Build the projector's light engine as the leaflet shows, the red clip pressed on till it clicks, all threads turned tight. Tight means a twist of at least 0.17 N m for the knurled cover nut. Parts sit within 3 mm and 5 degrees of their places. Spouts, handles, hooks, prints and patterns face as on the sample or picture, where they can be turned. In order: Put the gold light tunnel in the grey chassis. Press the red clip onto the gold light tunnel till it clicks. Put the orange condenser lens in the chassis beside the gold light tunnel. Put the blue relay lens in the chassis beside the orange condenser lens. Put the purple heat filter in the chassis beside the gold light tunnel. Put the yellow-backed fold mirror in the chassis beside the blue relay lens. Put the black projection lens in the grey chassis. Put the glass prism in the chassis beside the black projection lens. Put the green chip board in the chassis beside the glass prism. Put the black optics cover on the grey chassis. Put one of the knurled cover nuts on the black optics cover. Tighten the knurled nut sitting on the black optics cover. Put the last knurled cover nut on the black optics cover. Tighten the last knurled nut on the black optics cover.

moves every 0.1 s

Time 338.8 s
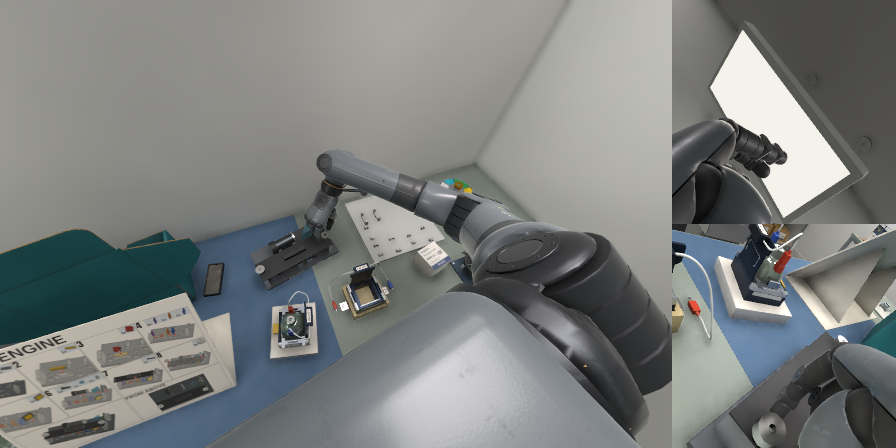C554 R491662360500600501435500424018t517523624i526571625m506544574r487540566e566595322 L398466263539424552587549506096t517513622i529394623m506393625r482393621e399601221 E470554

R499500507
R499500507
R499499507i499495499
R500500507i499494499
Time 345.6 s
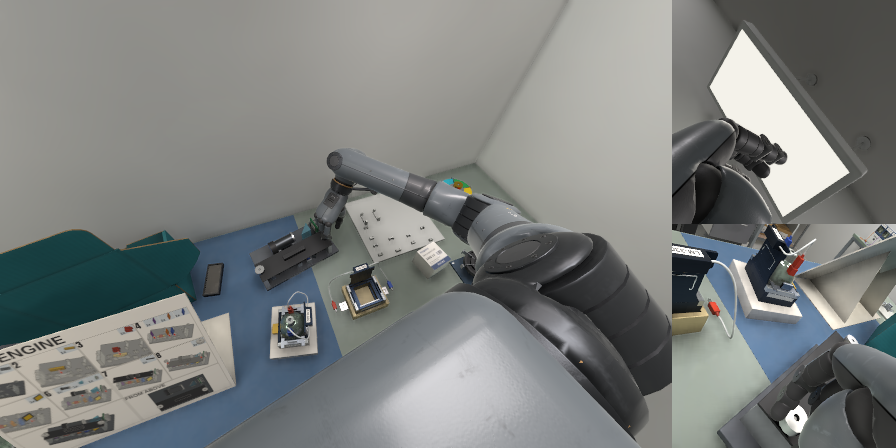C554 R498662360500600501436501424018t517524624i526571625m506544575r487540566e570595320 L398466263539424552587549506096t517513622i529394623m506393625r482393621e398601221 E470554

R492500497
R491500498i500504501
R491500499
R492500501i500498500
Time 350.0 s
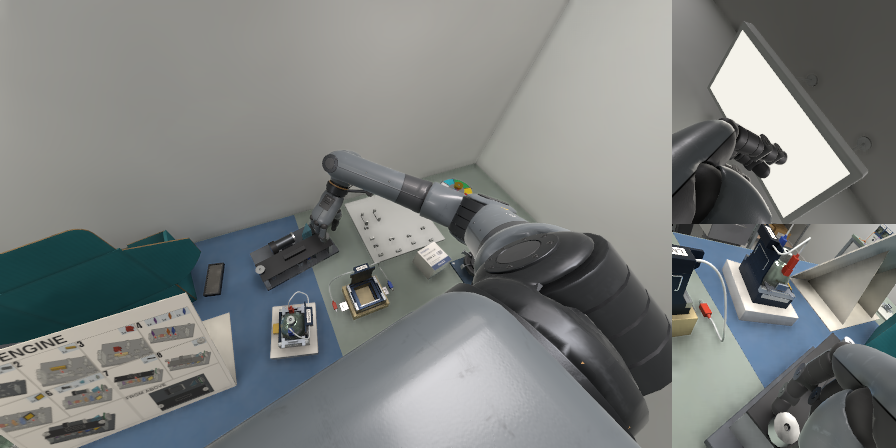C554 R494663359500600500435500424020t517523624i526576626m506544575r487540566e569595321 L398467263539424552587549506096t517513622i529394623m506393625r482393621e399601221 E470554

R493499502i499496499
R495500503i499495499
R495500504i499495500
R495499505i499494500
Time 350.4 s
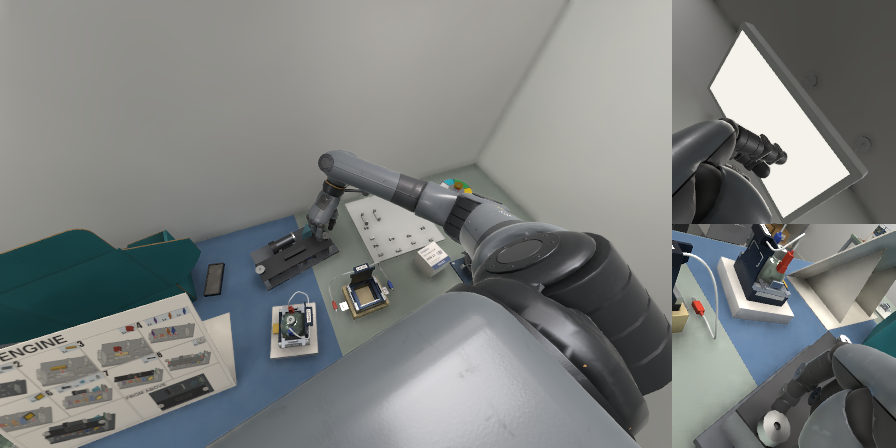C554 R492663360500600500435500424020t517523624i526574625m506544575r487540566e566595322 L398467263539424552587549506096t517513622i529394623m506393625r482393621e399601221 E470554

R496499506i499493499
R497500507i499493499
R498500507i499492499
R500500507i499492499
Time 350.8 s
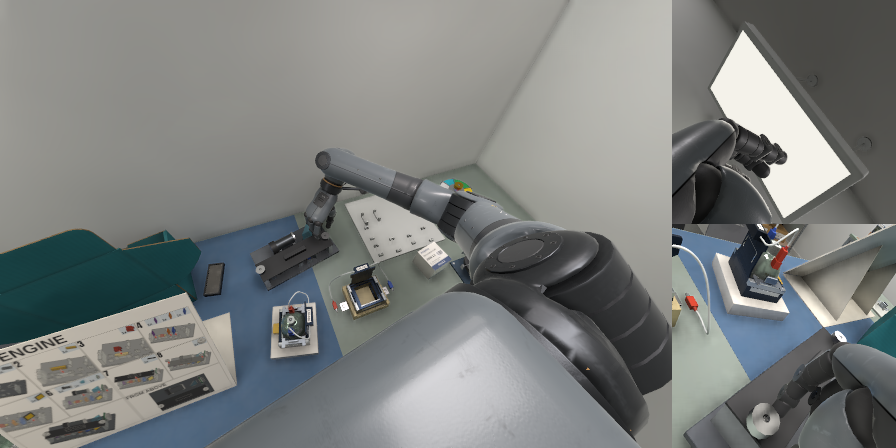C554 R490663362500600500435500424019t517523624i526573626m506544575r487540566e564595323 L398467263539424552587549506096t517513622i529394623m506393625r482393621e399601221 E470554

R500500507i499491498
R502500507
R503500507i499491498
R505500507
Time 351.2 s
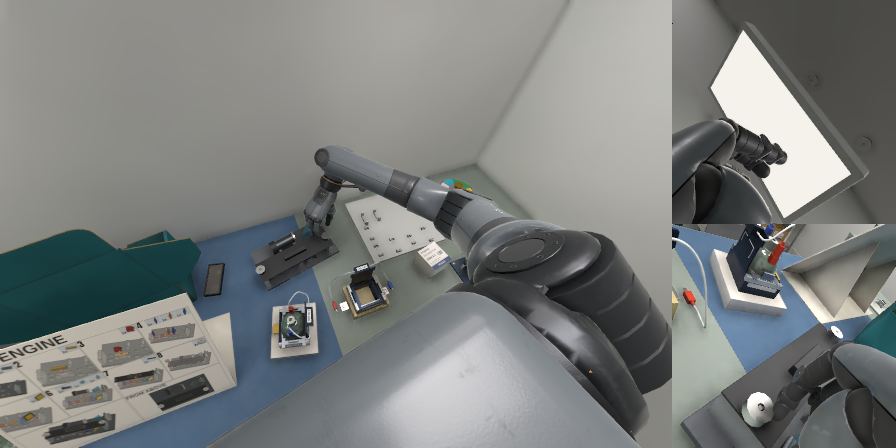C554 R490663364500600500435500424017t517523624i526569625m506544575r487540566e562594324 L398467263539424552587549506096t517513622i529394623m506393625r482393621e399601221 E470554

R505500506
R506500505
R506500503i500498500
R506500502i500501500
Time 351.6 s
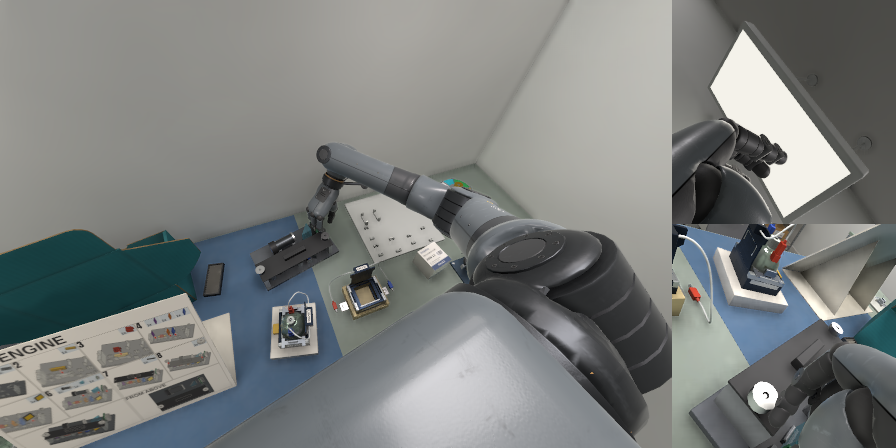C554 R492663366500600500435500424014t517523624i525563624m506544575r487540566e562594324 L398467263539424552587549506096t517513622i529394623m506393625r482393621e399601221 E470554

R505500501i500504501
R503500501i500505501
Ri500505501
Ri500505501
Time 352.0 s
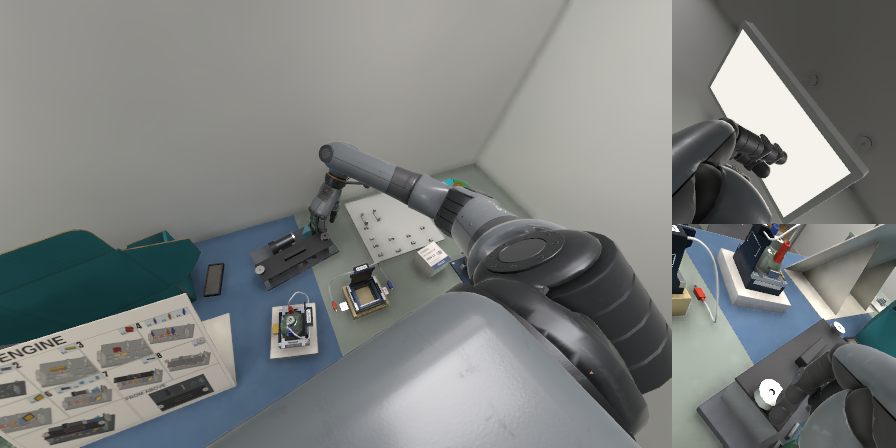C554 R493663367500600500435500424015t517523624i525566624m506544575r487540566e562594324 L398467263539424552587549506096t517513622i529394623m506393625r482393621e399601221 E470554

hold
R499500500i500505501
R498500503i500506501
R495500505
R488500501
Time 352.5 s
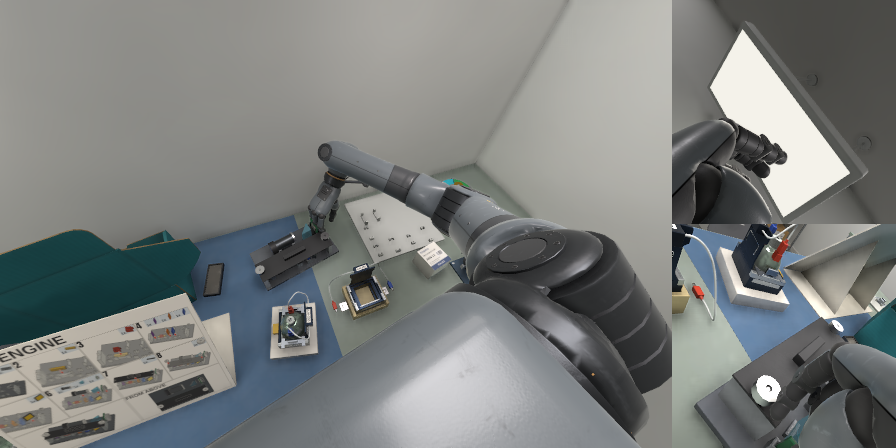C554 R492663368500600500435500424018t517524624i526571625m506544575r487540566e560593325 L398467263539424552587549506096t517513622i529394623m506393625r482393621e399601221 E470554

R484500493i500499500
R489500485i500498499
R498500480i500497499
R507501478
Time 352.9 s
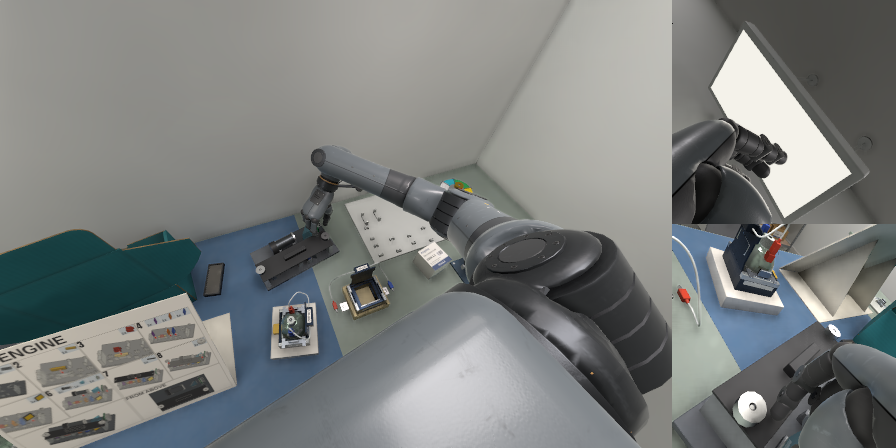C554 R488663363500600500435500424017t517523624i526570625m506544575r487540566e562595323 L398467263539424552587549506096t517513622i529394623m506393625r482393621e399601221 E470554

R511502480
R507502489500500500500
R502501497
hold
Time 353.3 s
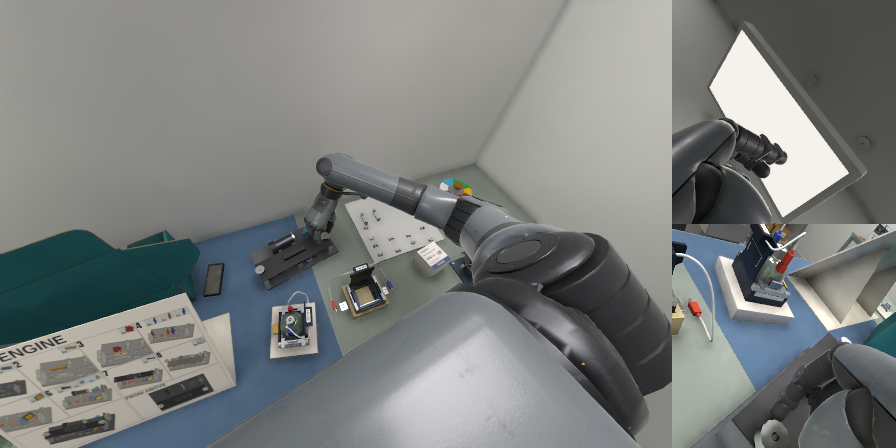C554 R491664357500600501435501424017t517523624i526569625m506544575r487540566e567596321 L398466263539424552587549506096t517513622i529394623m506393625r482393621e398601221 E470554

hold
Rt500504500i500497500
R501499500t500505500i499496500
R501499500499500500500
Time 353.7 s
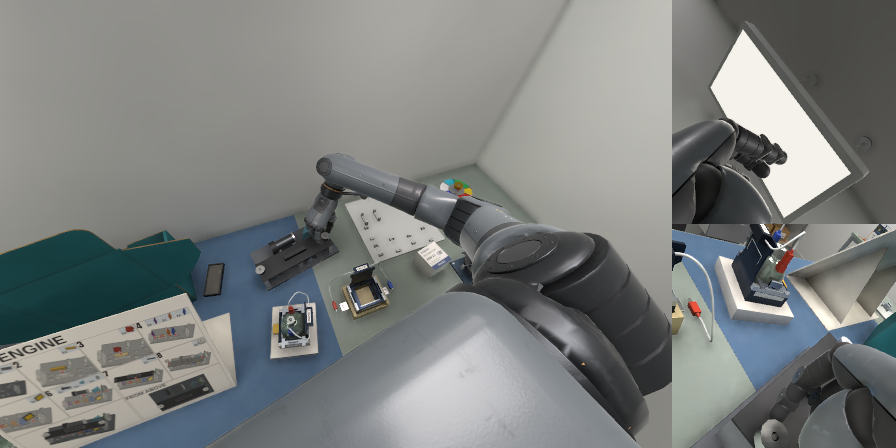C554 R491664357500600500435500424013t517526624i525567625m506544575r487540566e567596321 L398467263539424552587549506096t517513622i529394623m506393625r482393621e399601221 E470554

Rt500504500i499496500
R500500500t501505499i500496499
Rt502516495i499485495m500500498r500501498
R500500500500501500500t503527490i498475489m500500497r500500497
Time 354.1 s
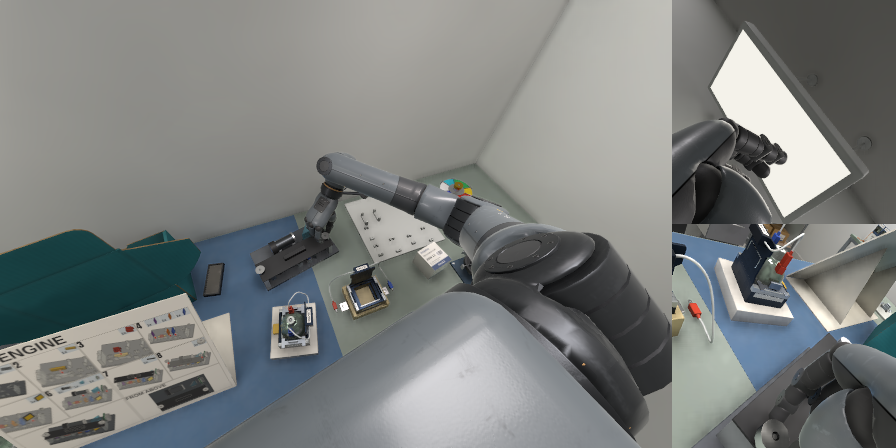C554 R491664357500600500435500424010t516528624i525565625m506544574r487540566e567596321 L398467263539424552587549506096t517513622i529394623m506393625r482393621e399601221 E470554

R501500500500508500500t504529488i498472487
R500499500501515500500t505529489i498472487m500500497r500500497
R500499500501518500500m500500497r500500497
R500499501500518501500m500500497
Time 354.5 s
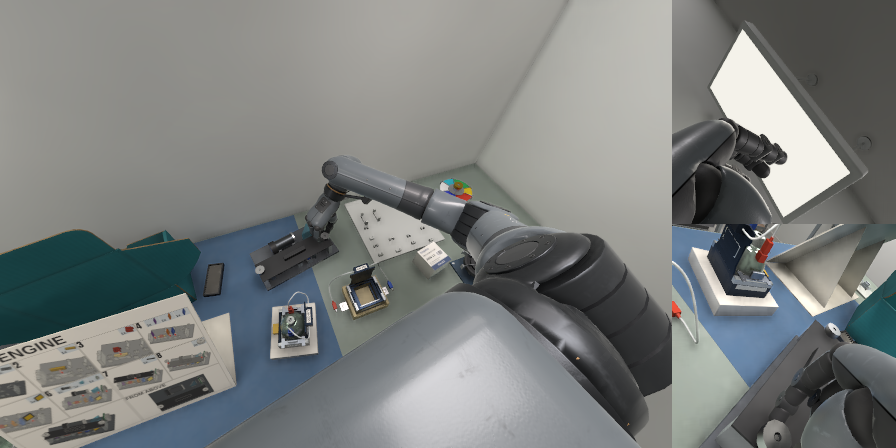C554 R491664357501600500425500434007t513531623i525563624m506544571r487540563e571597318 L398467263539424552587549506096t517513622i529394623m506393625r482393621e399601221 E470554

R500499502500518501500t509528489i498473488m500500497r500500497e516500492
R500499501501518500500
R500499501501519500500m500500497r500501497
R500500501500519500500
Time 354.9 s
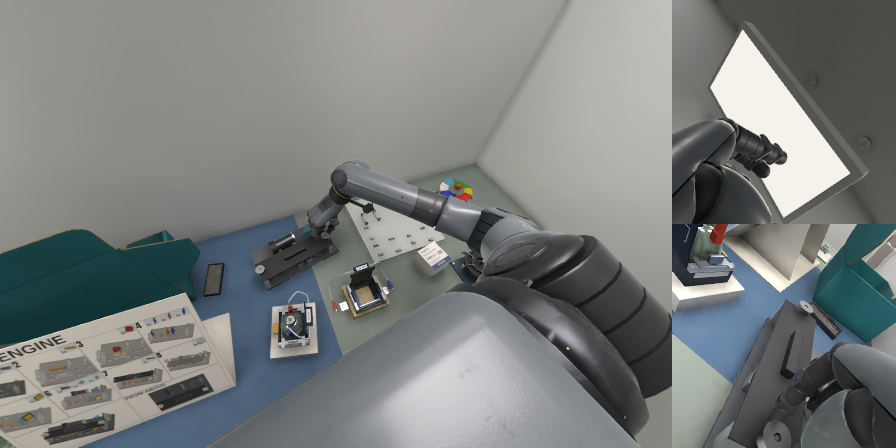C554 R491663357500600500408500461007t513530623i525563624m506544567r487541559e578598314 L398466263539424552587549506096t517513622i529394623m506393625r482393621e398601221 E470554

R500500501500518500500
R500500501500518500500t510528489m500500497r500501499
R501500501501518500500
R501500501501519500500
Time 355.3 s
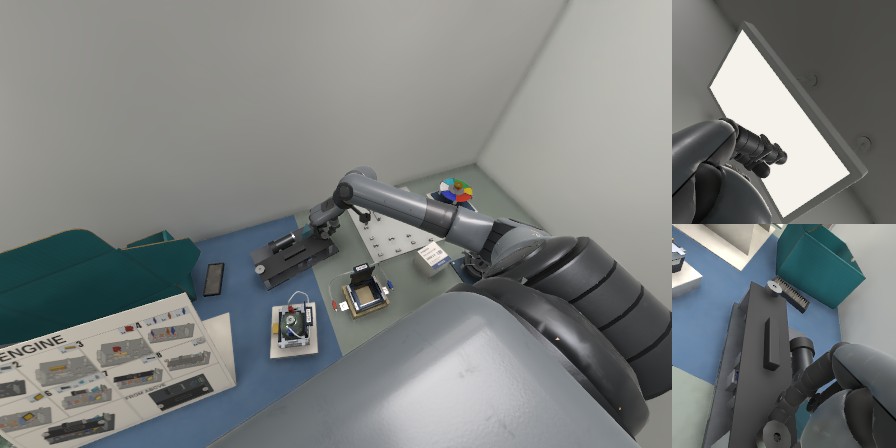C554 R492663358500600500401500487007t513530623i525563624m506544564r487542557e582599309 L398466263539424552587549506096t517513622i529394623m506393625r482393621e398601221 E470554

R501500501500519500500
R501500501500518500500
R501500501500518500500
R501500500501517500500
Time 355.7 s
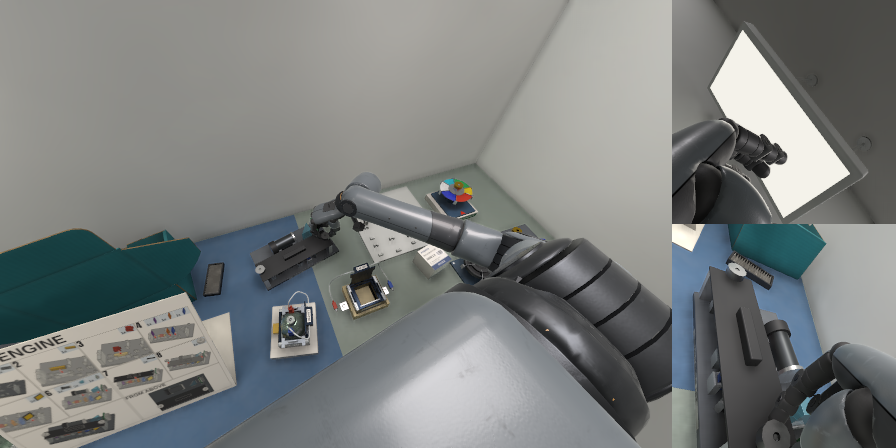C554 R492663358500600499401500515007t514530623i525563624m506544563r487542557e585602303 L398466263539424552587549506096t517513622i529394623m506393625r482393621e398601221 E470554

R500500500501511500500
hold
hold
hold
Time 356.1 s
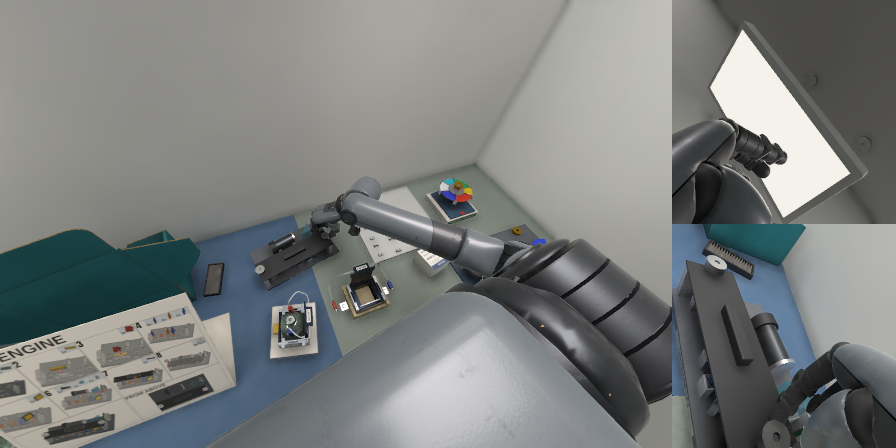C554 R492663358500600500403500525007t514530623i525563624m506544563r487542557e586603300 L398466263539424552587549506096t517513622i529394623m506393625r482393621e398601221 E470554

R500500501500508500500
R501500500500516500500t510529488i498473487m500501500r500501499
R501500500500518500500
R501500500500518500500
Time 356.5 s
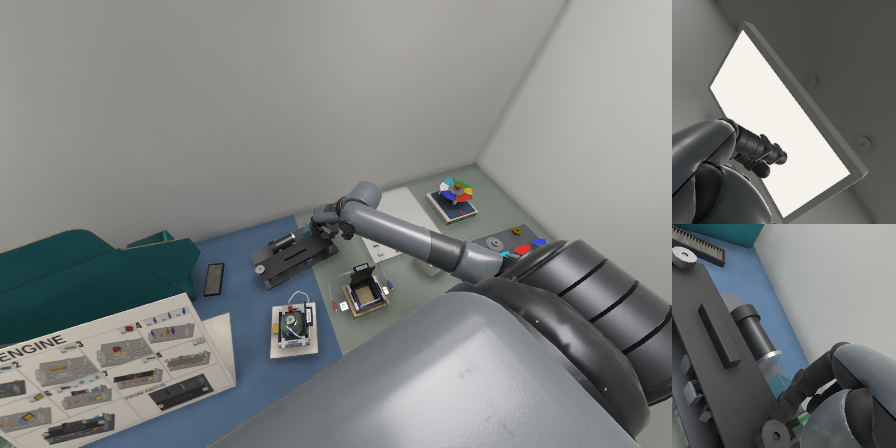C554 R493663358500600500411500545008t515530623i525563624m506545563r486543556e585607295 L398466263539424552587549506096t517513622i529394623m506393625r482393621e399601221 E470554

R501500500500519500500
R500500500500519500500
R500500499500519500500
R500500499500518500500
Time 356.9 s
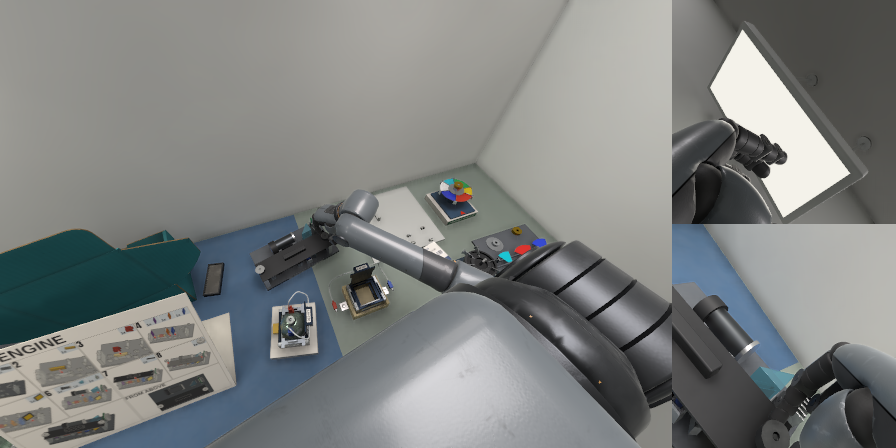C554 R493663358499600499427500568008t516530623i525563624m506545563r486543556e581613287 L398466263539424552587549506096t517513622i529394623m506393625r482393621e398601221 E470554

R500500499500518499500
R500500499501518499500
R500500499501518500500
R500500499500518500500
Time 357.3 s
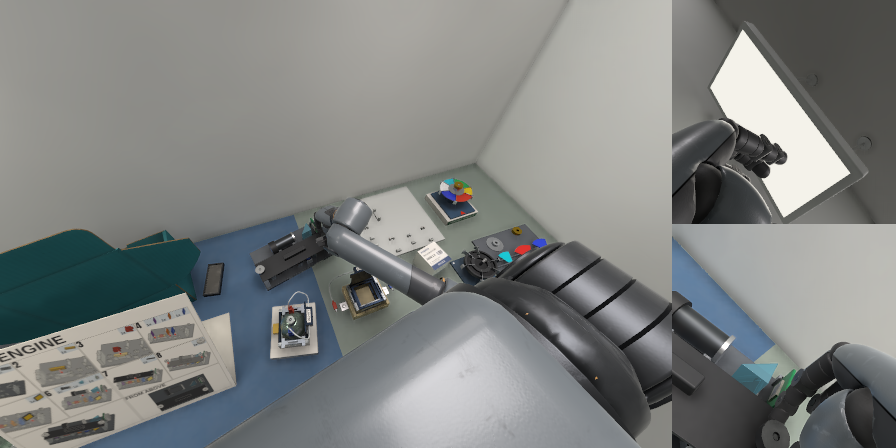C554 R493663358500600500445500584008t516530623i525563624m506545563r486543556e575618279 L398466263539424552587549506096t517513622i529394623m506393625r482393621e398601221 E470554

R500500499500519500500
R500500499500519500500
R499500499500518499500
R499500499500517499500
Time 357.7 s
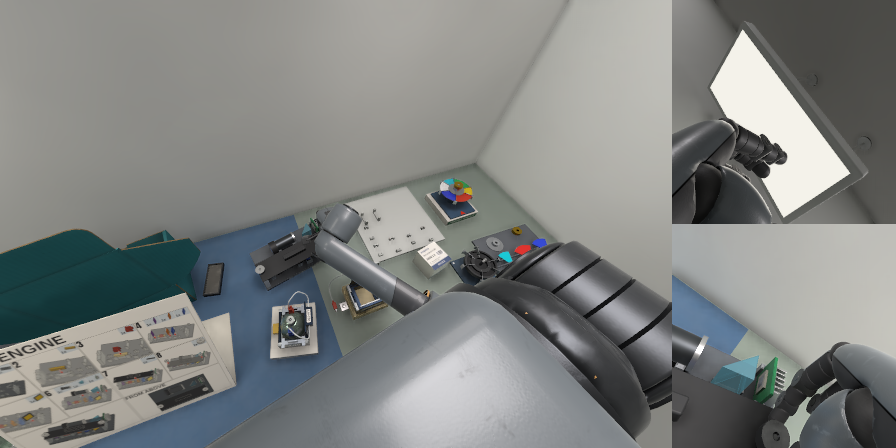C554 R493663357500600500474500596008t516530623i525563624m506545563r486543556e567621274 L398466263539424552587549506096t517513622i529394623m506393625r482393621e398601221 E470554

R499500499500510500500
R499500500500503500500
hold
R499500500500500500500
R499500500500501500500
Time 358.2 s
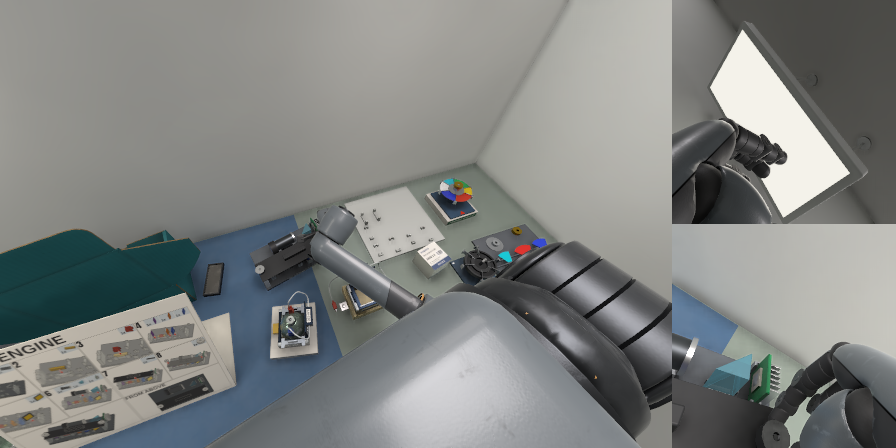C554 R493663357500600500480500598008t516530623i525563624m506545563r486543556e564622273 L398466263539424552587549506096t517513622i529394623m506393625r482393621e398601221 E470554

R499500499500508500500
R499500499500515500500
R499500499500518500500e487502499
R499500499500518500500e492501506
